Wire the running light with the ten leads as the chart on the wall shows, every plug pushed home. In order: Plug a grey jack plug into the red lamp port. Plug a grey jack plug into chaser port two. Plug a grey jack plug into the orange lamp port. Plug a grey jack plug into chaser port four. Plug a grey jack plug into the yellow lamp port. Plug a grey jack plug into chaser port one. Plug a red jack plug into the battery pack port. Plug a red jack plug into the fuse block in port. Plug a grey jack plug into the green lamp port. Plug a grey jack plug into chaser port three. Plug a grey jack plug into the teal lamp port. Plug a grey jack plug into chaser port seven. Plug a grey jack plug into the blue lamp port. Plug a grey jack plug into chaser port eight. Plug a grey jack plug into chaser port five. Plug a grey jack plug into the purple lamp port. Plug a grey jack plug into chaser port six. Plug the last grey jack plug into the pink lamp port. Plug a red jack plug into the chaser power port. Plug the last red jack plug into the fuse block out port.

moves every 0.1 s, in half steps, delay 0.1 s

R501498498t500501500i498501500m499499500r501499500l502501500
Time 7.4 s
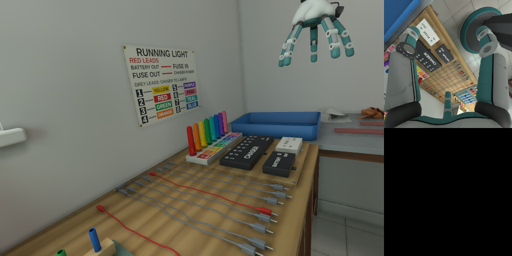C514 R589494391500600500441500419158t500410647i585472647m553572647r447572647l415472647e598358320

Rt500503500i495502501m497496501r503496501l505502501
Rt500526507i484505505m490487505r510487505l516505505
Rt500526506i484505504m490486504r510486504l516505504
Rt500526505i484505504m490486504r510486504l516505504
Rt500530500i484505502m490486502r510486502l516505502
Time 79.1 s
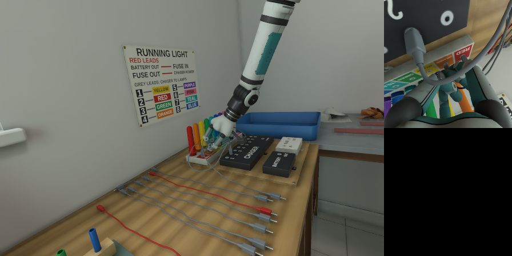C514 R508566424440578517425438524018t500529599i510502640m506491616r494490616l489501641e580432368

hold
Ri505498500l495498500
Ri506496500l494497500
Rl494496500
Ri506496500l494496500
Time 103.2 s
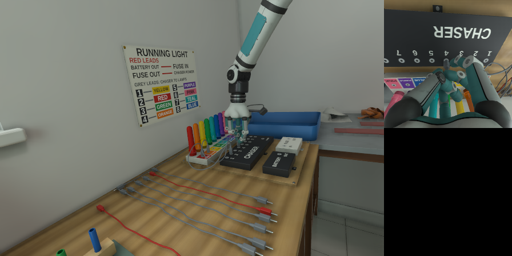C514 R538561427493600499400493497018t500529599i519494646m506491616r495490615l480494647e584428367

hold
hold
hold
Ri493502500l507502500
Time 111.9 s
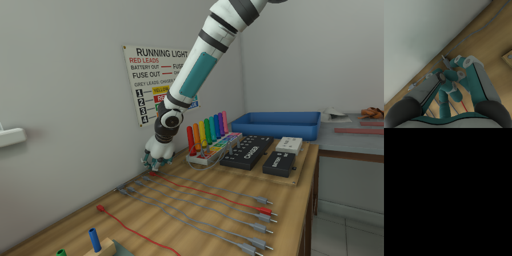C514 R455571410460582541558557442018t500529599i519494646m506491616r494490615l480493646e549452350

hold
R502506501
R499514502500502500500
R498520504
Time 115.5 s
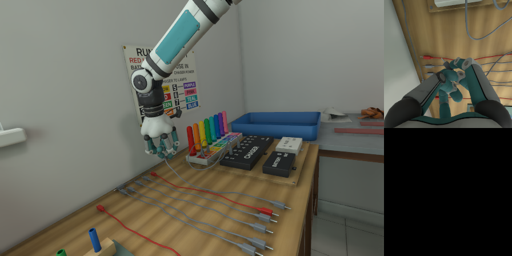C514 R469554390500599511483511402018t500529599i517497646m506491616r494490615l494500640e551445345

R551452473453576511500
R551454482457578515500
R550458491460580519500
R550462500465580522500
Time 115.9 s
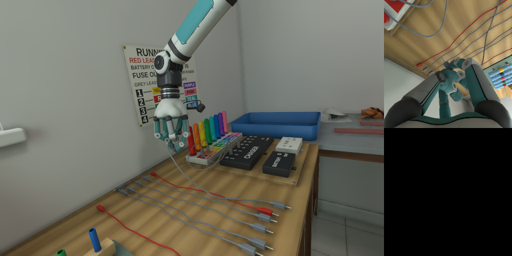C514 R480544384485597479429475434018t500529599i517497646m506491616r495490615l494500640e564431350

R550464509470582525500
R548468517475584525500
R546472525480584523500
R544478536487584520500
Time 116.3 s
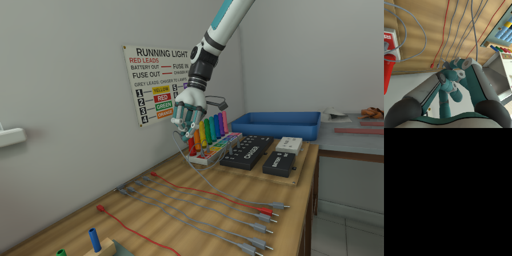C514 R488538386458588479412454485018t500529599i517497646m506491616r494490615l494500640e575421349

R542484544491586516500
R543490555495584513500
R543496567497576510500
R546510587498552504500
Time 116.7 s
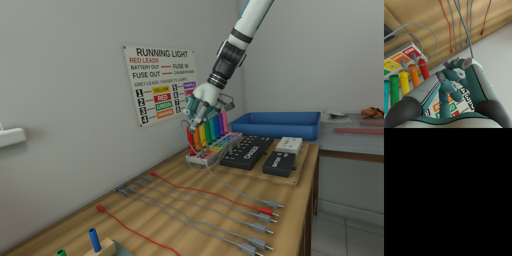C514 R497535398443582506427445540018t500529599i517497646m506491616r495490615l494500640e586413345

R546524600499526502500
R546542605
R548556597
R544570579
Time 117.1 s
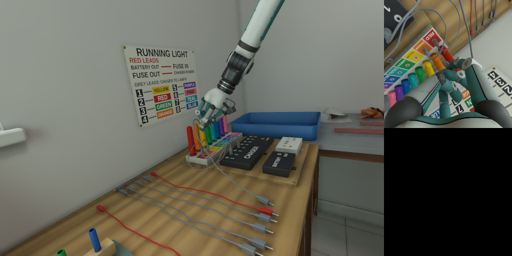C514 R506542419443581516436445553018t500529599i517497646m506491616r494490616l494500640e587416353

R537576561
R527570542
R517554527
R507532513
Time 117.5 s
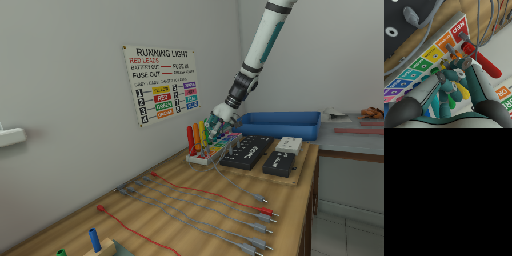C514 R513559432443581515435445553018t500529599i517497646m506491616r495490615l494500640e585429368

R504514505
R502502501
hold
hold
hold
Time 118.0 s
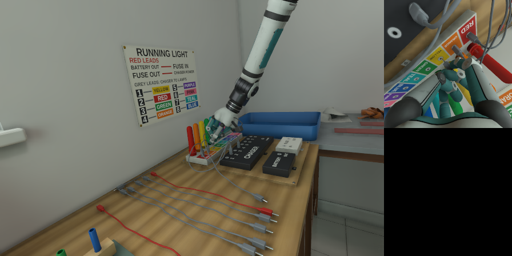C514 R513561433443581516436445553018t500529599i517497646m506491616r494490615l494500640e584430370

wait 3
R501498498
hold
R501498498
R501498498
hold
R501498498501500498500
R502498501505494498500
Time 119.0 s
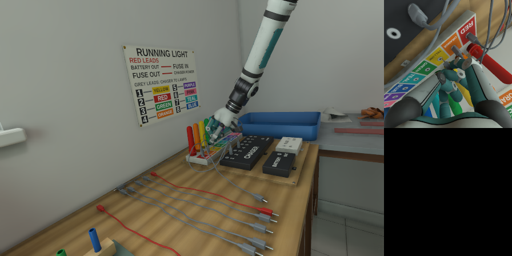C514 R513561432444581516435445553018t500529599i517497646m506491616r494490615l494500640e584430369

R501500503510488499500
R500502504508490498500
R497504505
R497504505
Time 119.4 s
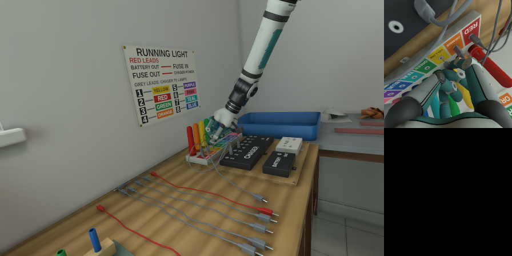C514 R513561433444581517431443546018t500529599i517497646m506491616r495490615l494500640e584431370

R498502504
R498500504
R499502502
R503504499502500505500
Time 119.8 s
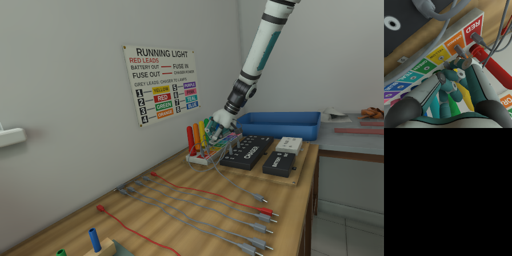C514 R512562434444581517431443546018t500529599i517497646m506491616r494490615l494500640e583432370

R508502498501500510500
R515502494502500513500
R515504494506500515500
R513504493504500514500
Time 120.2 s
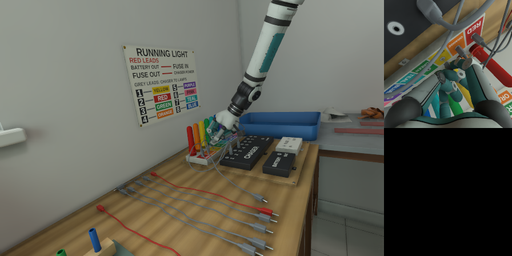C514 R514563434438577518436438545018t500529599i517497646m506491616r495490615l495500639e584432371

R511504497503500511500
hold
hold
hold
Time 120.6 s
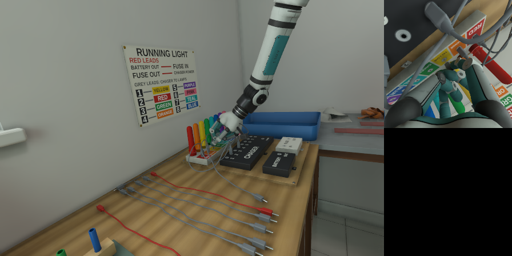C514 R515563433434572520440433543018t500529599i517498646m506491616r495490615l495500639e586433373

R502504496
R504508497
R504510497
R501512498
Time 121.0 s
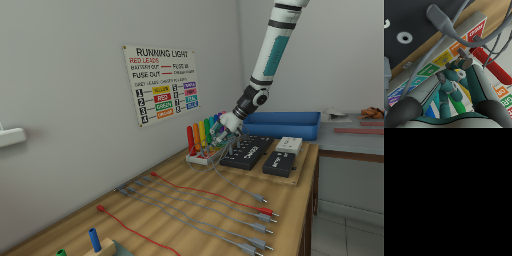C514 R515564433434572520440433543018t500529599i518498646m506491616r495490615l495500639e586433373

R501508498
R501506498
hold
hold
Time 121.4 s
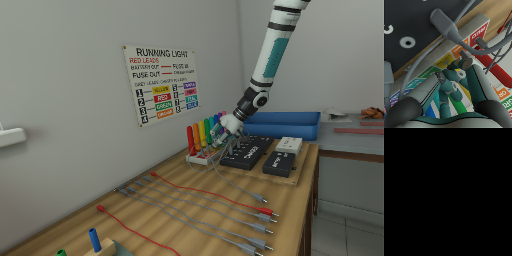C514 R515566433434572520440433543018t500529599i518499646m506491616r495490615l495501639e585434374

hold
R503504499
R504504497
R502504496
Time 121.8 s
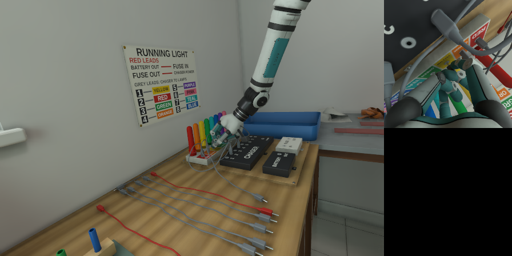C514 R516566433434572520440433543018t500529599i518499646m506491616r495490615l495501639e585434374

R499504497
R498506499
R499506502
R501506503
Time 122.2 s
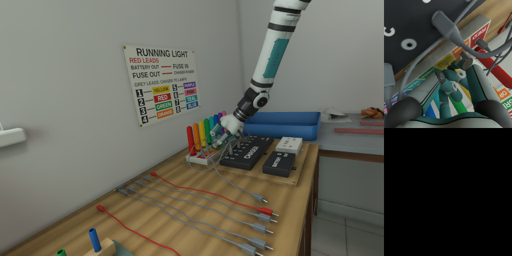C514 R515566433434572520440433543018t500529599i518499646m506491616r495490615l495501638e585435374

hold
R503504499
R502504496
hold
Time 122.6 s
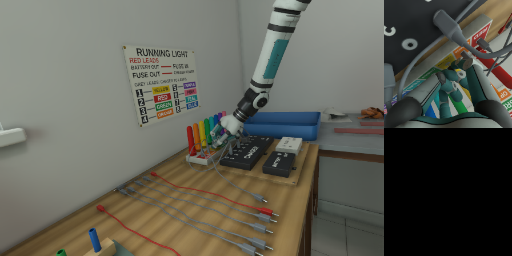C514 R516567433434572520440433543018t500529598i518499646m506491616r495490615l496501638e585435374

hold
hold
R502504496
hold
R500504496
